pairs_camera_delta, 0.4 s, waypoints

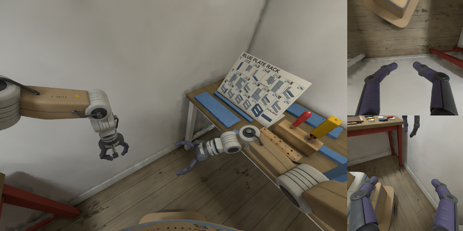R 22 191 639, -85 36 38, -2 -75 66, 122, tips 0 -69 146, 0 69 146. L -256 182 637, -9 70 71, -85 32 -42, 34, tips 0 26 145, 0 -25 147. Base. Camera 674, 0 -67 -75

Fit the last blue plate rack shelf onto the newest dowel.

R: position x=+1 y=-1 z=+2 rotation rx=-0.1 ry=+0.0 rz=-0.1 grip=+1 thumb thumb_x=+0 thumb_y=-1 thumb_z=+0 index index_x=+0 index_y=+0 index_z=+0 | L: position x=+1 y=-1 z=+2 rotation rx=-0.1 ry=-0.1 rz=+0.0 grip=+1 thumb thumb_x=+0 thumb_y=+0 thumb_z=+0 index index_x=+0 index_y=+0 index_z=+1 | base forward=+61 left=-60 turn_left=+3.4
